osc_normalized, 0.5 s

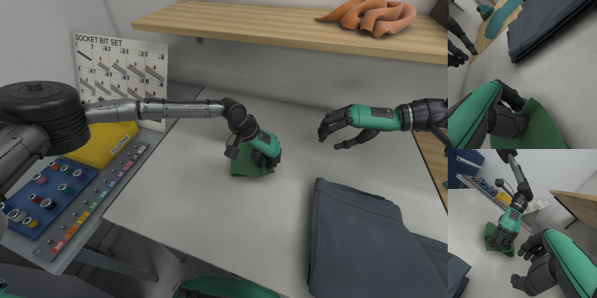R 501 -219 930, 10 39 -92, 18 90 40, 34, tips 14 22 124, 21 71 126, 4 71 125, -12 72 122, -27 74 109. L 479 -52 823, 8 2 -100, 6 100 3, 3, tips 16 -43 122, 20 -61 125, 4 -60 125, -13 -56 122, -28 -56 110. Base. Head 8 42. Camera 138 11 1287, 64 10 -76, 14 -99 -2

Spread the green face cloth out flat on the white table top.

[0.000, 0.000, 0.000, 0.000, 0.000, 0.000, 0.29, 0.000, 0.000, 0.000, 0.000, 0.000, 0.000, 0.000, 0.000, 0.000, 0.000, 0.000, 0.000, 0.000, 0.000, 0.000, 0.002, 0.004, 0.029, -0.016, -0.003, -0.002, 1.00, 0.000, -0.006, -0.006, 0.000, 0.000, 0.000, 0.000, 0.000, 0.000, 0.005, 0.006, 0.002, 0.000, 0.006, 0.000, 0.000, 0.000, 0.000, 0.000, 0.000]
